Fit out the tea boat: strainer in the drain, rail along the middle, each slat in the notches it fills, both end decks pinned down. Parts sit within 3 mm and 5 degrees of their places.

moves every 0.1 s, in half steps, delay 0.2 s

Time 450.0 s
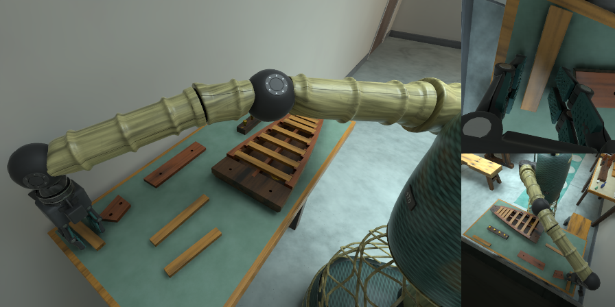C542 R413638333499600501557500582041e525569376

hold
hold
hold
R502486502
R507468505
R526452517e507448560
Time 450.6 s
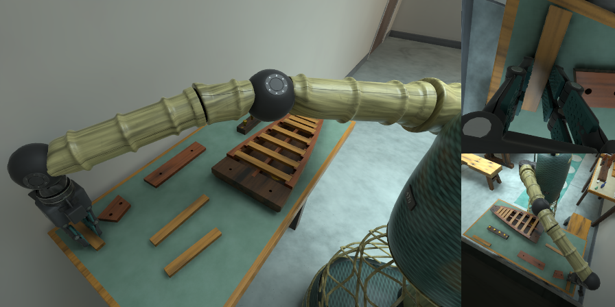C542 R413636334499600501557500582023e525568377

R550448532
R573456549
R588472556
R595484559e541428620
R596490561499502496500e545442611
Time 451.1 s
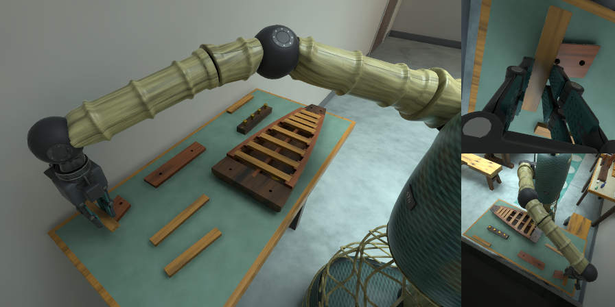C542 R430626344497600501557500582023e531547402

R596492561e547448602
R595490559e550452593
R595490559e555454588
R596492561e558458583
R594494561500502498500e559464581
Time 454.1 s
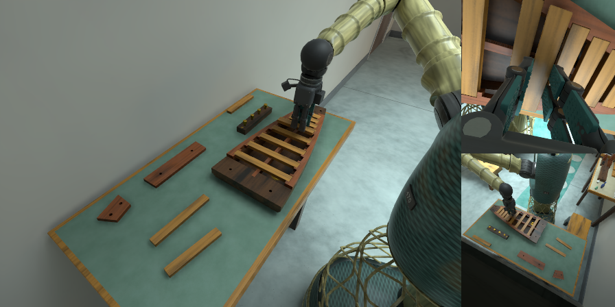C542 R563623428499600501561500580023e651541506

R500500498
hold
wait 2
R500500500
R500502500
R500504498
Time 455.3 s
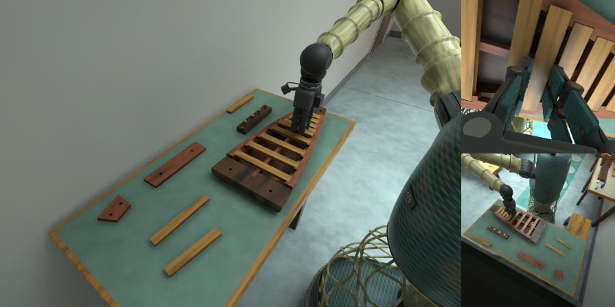C542 R563626428500600501560500580023e650541506

R500506498
hold
hold
R500500500500500500510
R500500500500500500507
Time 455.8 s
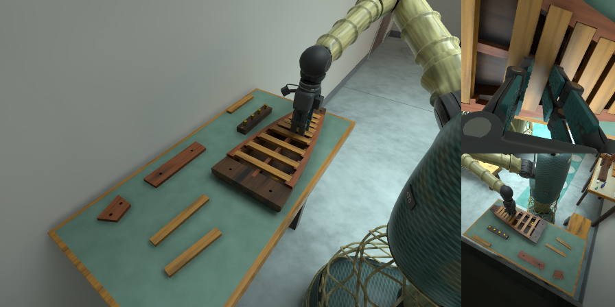C542 R563627428499600500561500580023e650541507

hold
hold
hold
R500488498
R496472493502498500500
R477460472502488500500
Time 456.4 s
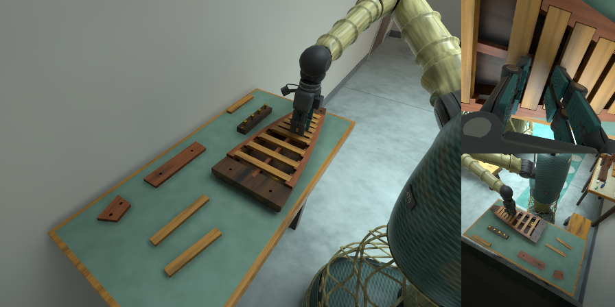C542 R563626428500600500561500580031e650541506

R457460446500480500511e432438470
R442476425500472500500e401434459
R436496416500468500500e380438451
R432506415498466500500e377450446
R431510413498466500500e381462443
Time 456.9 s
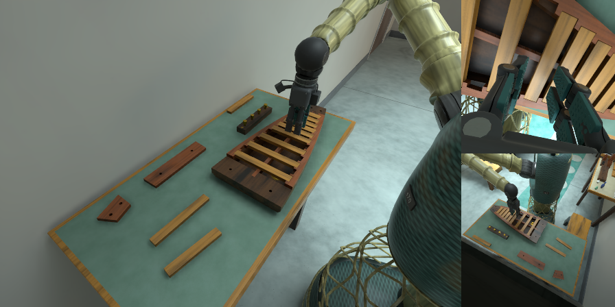C542 R553618415499600502546499589042e628525497

R431510413498468500500e382474440
R431510411498466500500e386484439
R431510413498466502500e394490438
R431512413498468502500e400496436
R431510413498466500500e404504436
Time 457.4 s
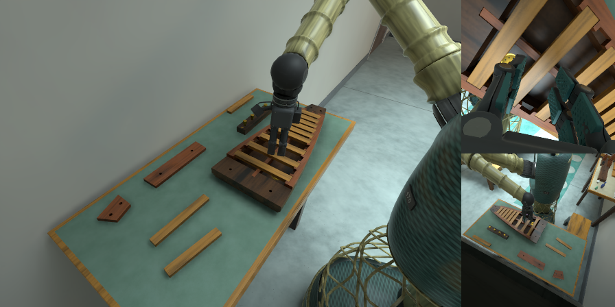C542 R532621389500600501513499599042e596517479

R431510413498466500500e407510435
R429510413498466502500e413512433
R431510413498466502500e415516431
R432510415498468502500e421520432
R430510415498468502500e425526429
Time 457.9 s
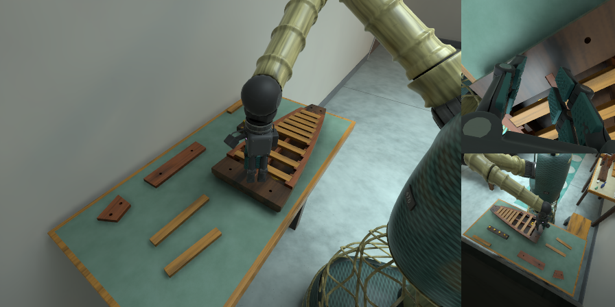C542 R514624365500600501480499598042e570519459

R432512415498466502500e428530428
R431512413500466502500e432530425
R432510415500468502500e436532424
R433510419498468500500e443534427
R438514424498470500500e450534431
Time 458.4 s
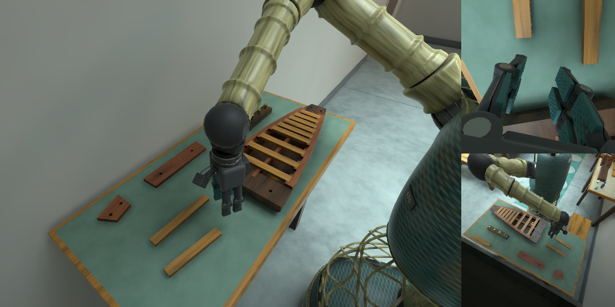C542 R497626343499600501454499589042e551527438

R444518433498474502500e455534436
R458520448499480504500e466530450
R469522464500486502500e476526466
R482520482500490502500
R490516492
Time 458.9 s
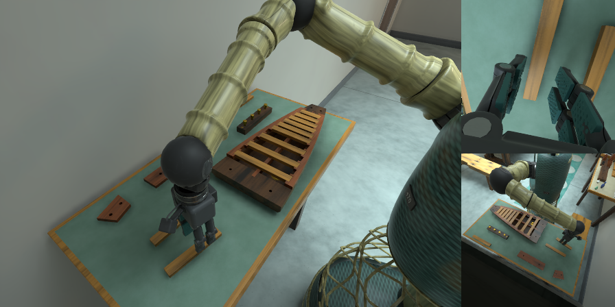C542 R483631325499600500434499575042e540536422

R498508498
hold
hold
R500500500
hold
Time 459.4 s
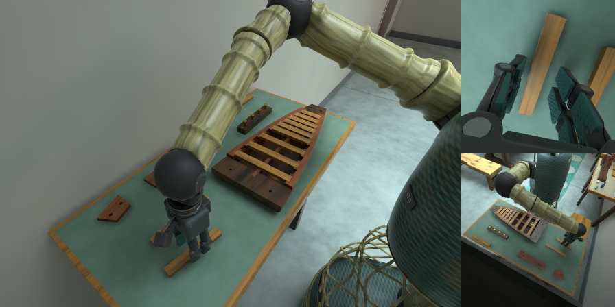C542 R481634323498600501432499573042e539537421

R500508500
R500518500
R500522500
R500520500
R502512500
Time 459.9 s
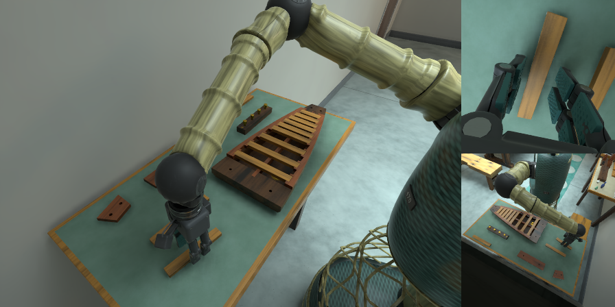C542 R481637323498600500432499573042e538538421

hold
hold
R500498500500500500460
hold
R500500500
hold
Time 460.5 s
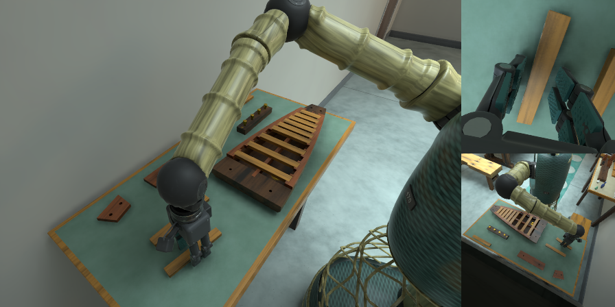C542 R481638323498600500432499573024e538539421

hold
hold
R500486500e504498507
R503466503500502500500e508488510
R512440516500508500500e521468522
R523424532500514500500e535452535
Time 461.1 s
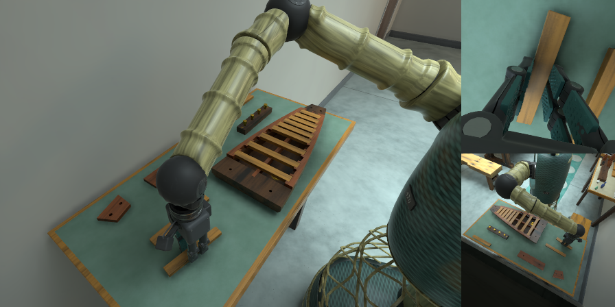C542 R481633324498600500433499574023e539538422

R541436554500522498500e545450555
R556460576500532498500e555454572
R562480586500536498500e559462579
R567490588500538498500e561468579
R567496589502538498500e564470576
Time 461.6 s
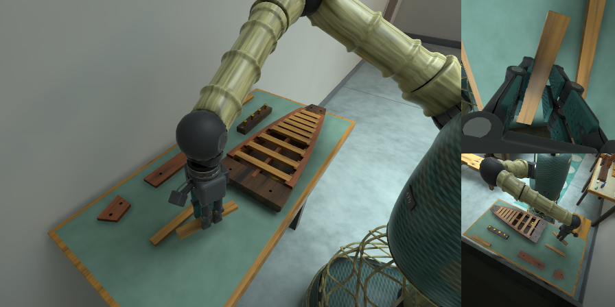C542 R495621342498600500455499589023e552525438

R568498591502538498500e568474573
R565498590502538498500e572476572
R565496588502538498500e573480570
R567496589502540498500e580484572
R568498591500540500500e586486571
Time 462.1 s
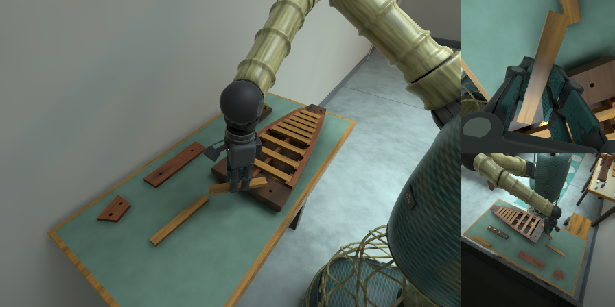C542 R513620367499600500490500599023e571518459

R568498591500538500500e589490568
R567496589502538498500e591496566
R565498590502538498500e594502563
R565498590502538498500e598506564
R565496588502538498500e599512560
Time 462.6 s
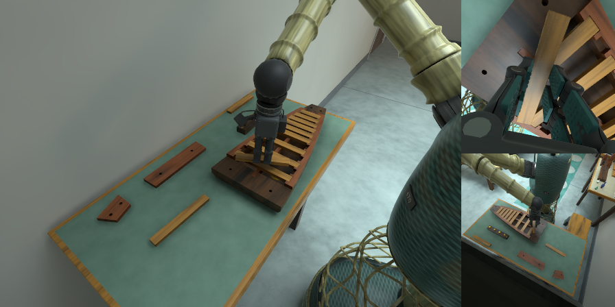C542 R529619389498600500523500597023e597516478

R564498586502538500500e603518557
R559504579502534500500e598524552
R553506570502530498500e588528544
R541512554502524498500e565528533
R527516537502516500500
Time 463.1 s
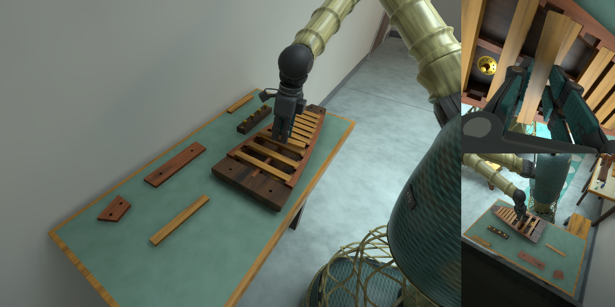C542 R547620413499600500555501584023e624523494

R515518521502510500500
R507514511
hold
hold
hold
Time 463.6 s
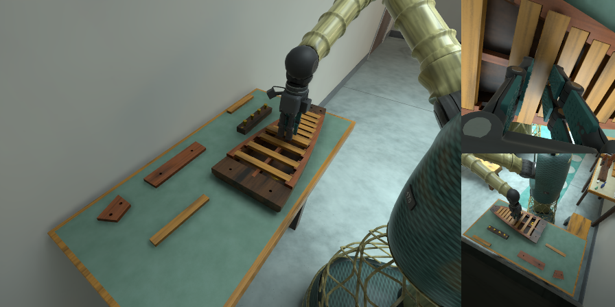C542 R550624418499600501560500580023e630526498

R500500500
R500504500
R500506498
R500506498
R502506498
R502508500
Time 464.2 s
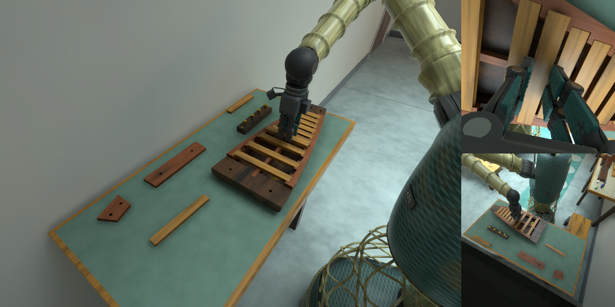C542 R550625418499600501560500580023e630526498

R500508500
R500508500
R500506498
hold
hold
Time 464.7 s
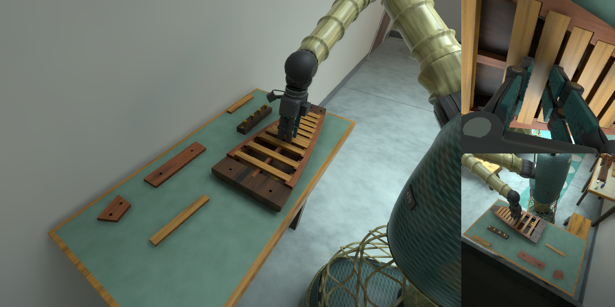C542 R550627418499600501560500580023e629527498

hold
R500500500500500500510
R500500500500500500506
hold
hold
R500498500
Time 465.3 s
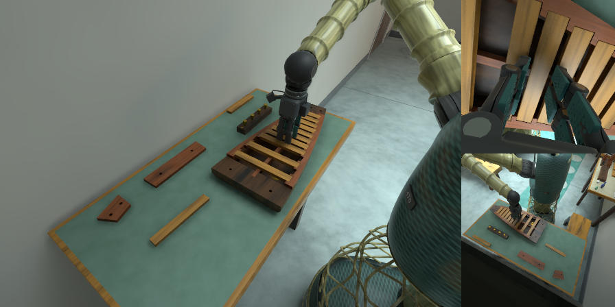C542 R550627418499600501560500580030e629527498

R500488502
R496476509500494500500
R481472535500478500500e525516513
R468476567502462500505e531532522
R460490585502450500500e530540524
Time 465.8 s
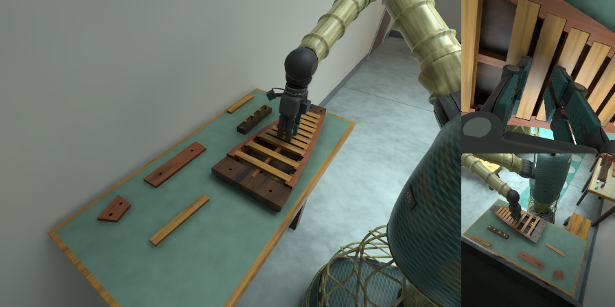C542 R549623420499600501557500582030e633528499

R457500592500446502500
R454504594502444502500
R454506594502444502500
R454508594502444500500e507534515
R455508594504444501500
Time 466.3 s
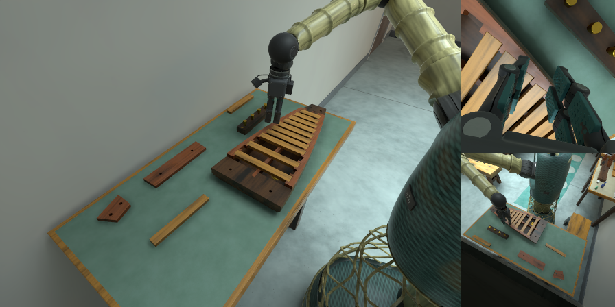C542 R538622444498600501511500599035e639538505

R455508594504444501500
R455508592502444502500
R456510588502446502500
R460510585505450503500e489518505
R464512578504454501500e489518505
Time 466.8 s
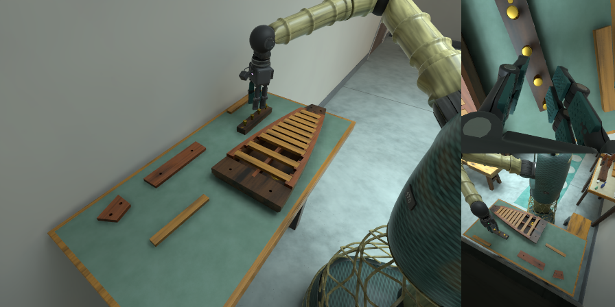C542 R526624470498600500459499591035e639544507

R466514569502458502500
R468518560502464502500
R474522549502470502500
R482524537502478502500
R487524523502484502500
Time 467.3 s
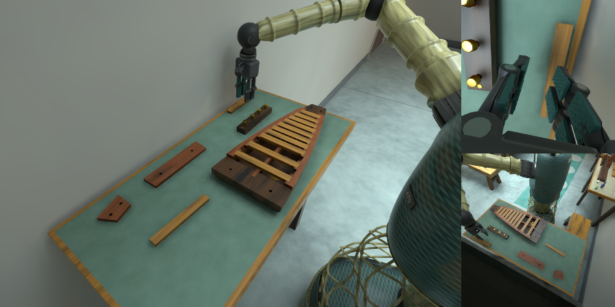C542 R517628490498600501427498568035e634548507

R492520512
R497512503502498502500
R500506500
hold
hold
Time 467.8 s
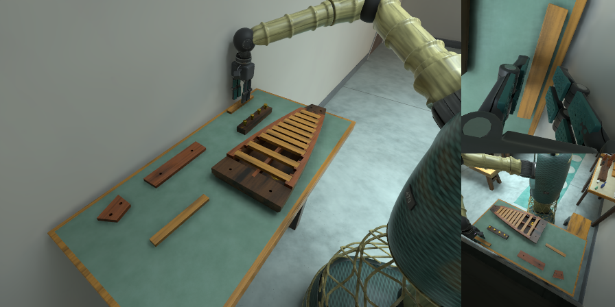C542 R514634495497600502420496561035e632549507

hold
R500508498
R500518498
R500520498
R500518500
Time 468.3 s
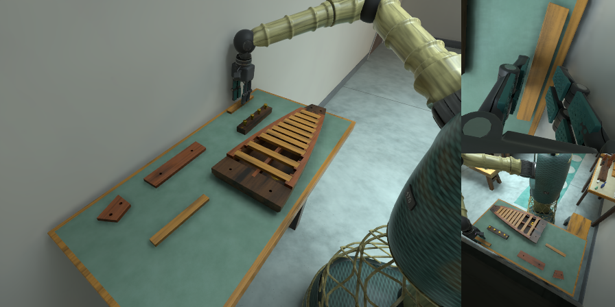C542 R514636495497600502421496561035e632550507

Re498510502
R500502498
hold
R502498498500500500465
hold
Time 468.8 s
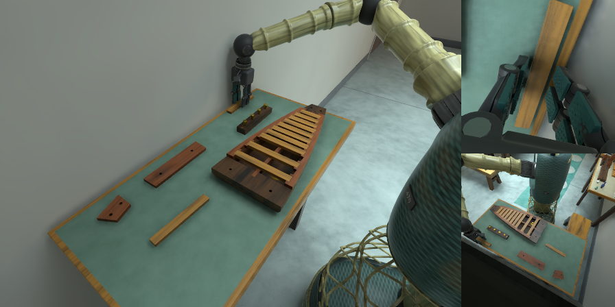C542 R514639495497600502421496561035e632551508

hold
hold
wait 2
R500486498500498500500
R501468494
R505446478500490500500
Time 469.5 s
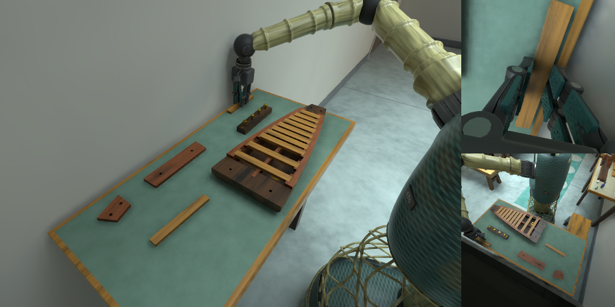C542 R514638495497600502420496560023e632551508

R513432456500478500500
R521442430500466498500e516486498
R525460408500456498500e510492500
R529478399500450498500e503490497
R530486397500448498500e499490496
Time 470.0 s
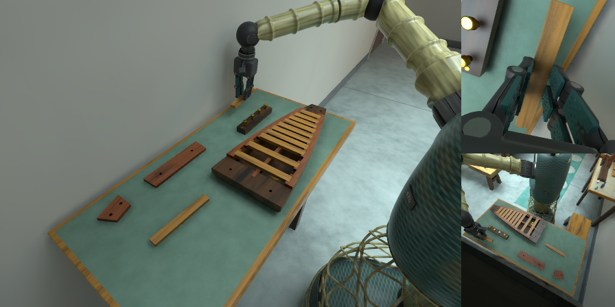C542 R518624480496600501408496539023e636547507

R530488397500448498500e495492497
R530488395498448498500
R530490395498448498500
R532490396500448498500
R530490397498450498500e477486491
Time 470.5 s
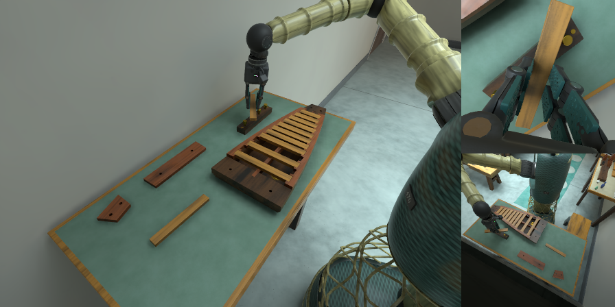C542 R526621455497600500400497495023e634543506

R528490397498450500500e473486490
R529492401498450500500e471482488
R528492406498452500500e466480485
R525498412498456498500e464482486
R523502419498460498500e462484484
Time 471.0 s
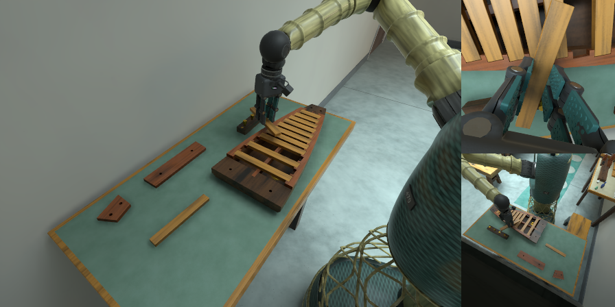C542 R535618425497600499416497446023e626538502

R521508428498466500500e462488484
R519514436498470500500e464492486
R512518452498476500500
R508520470498484500500
R504518483
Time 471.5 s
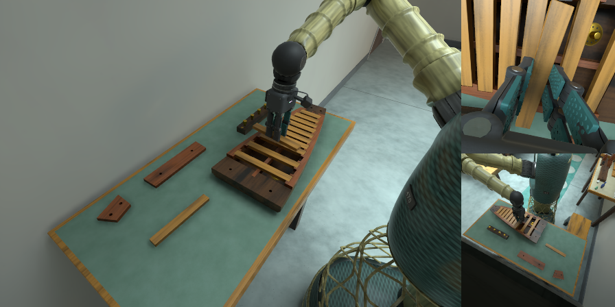C542 R540621407498600498437497423023e616534498

R502514491500498500500
R502506498500498500500
hold
hold
hold
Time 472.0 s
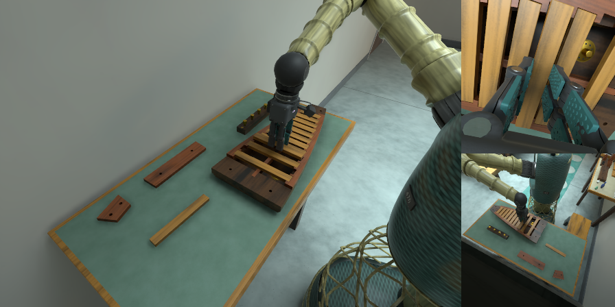C542 R541624405498600497440496420023e614535497

R500500498
R500502498
R500504498
R500506500
R500510500
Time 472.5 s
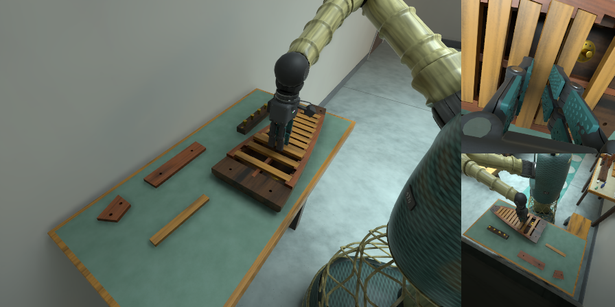C542 R541624405498600497440496420023e614535497

R500510500
R500510498
R500506498
hold
hold
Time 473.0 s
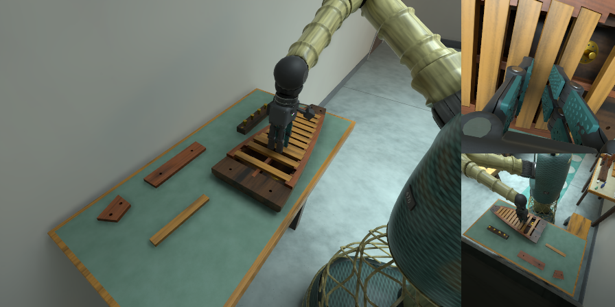C542 R541627405498600497440496420023e613535497

hold
R500500500500500500510
R500500500500500500506
hold
hold
R500494498
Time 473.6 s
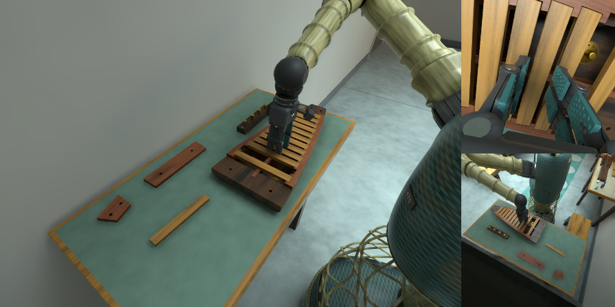C542 R541627405498600497440496420030e613535497

R497478497500502500500
R482466486500512500500e487484489
R457462463500528498500e454468467
R432472444500542498512e422456446
R420492434502552498500e405456431
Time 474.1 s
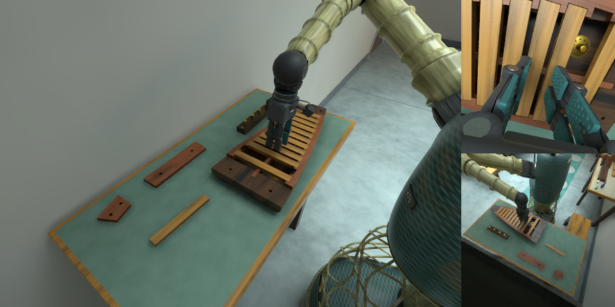C542 R536620401498600497432496427030e609531494

R417508431500556498500e401464424
R416514429500556500500e402472421
R414514429500556500500e406478419
R414514429500556500500e414482417
R414516429500556500500e417486414
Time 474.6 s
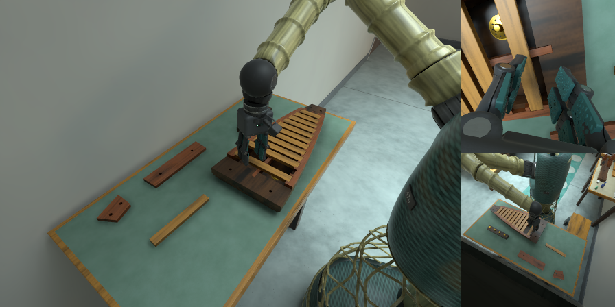C542 R511622381499600499403499476042e582522473

R414516429500556500500e423490413
R417514431500556502500e430494415
R420514434500554502500
R422516437498552502500
R427518440500548502500
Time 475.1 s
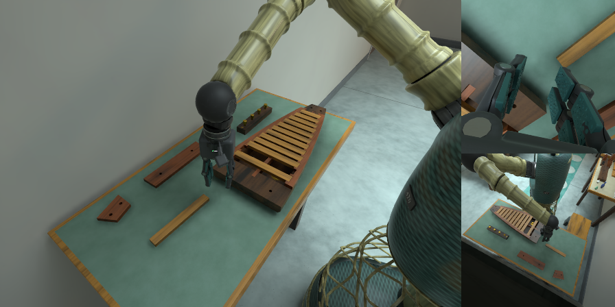C542 R490625363499600500403499523042e561519448

R434516445500544502500e453512429
R440518452500540502500
R450522462498532502500
R462520469498524502500
R477520481500516500500
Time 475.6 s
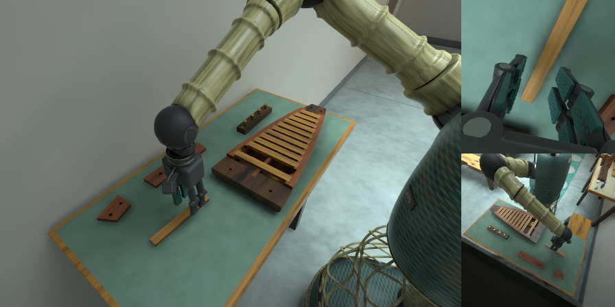C542 R473630349499600500419499559042e549522428

R488516492500508500500
R495510497
R498504498
R500500500500500502500
hold
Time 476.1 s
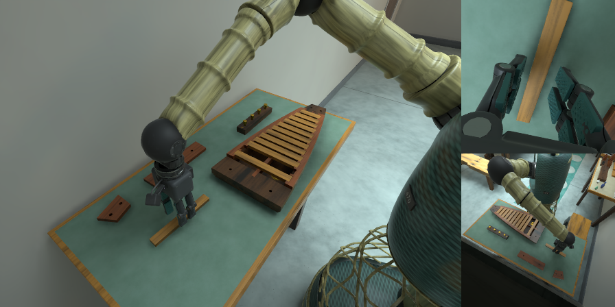C542 R470634346499600500424499565042e546524424

hold
R500500500
R500502500
R500510500
R500516500
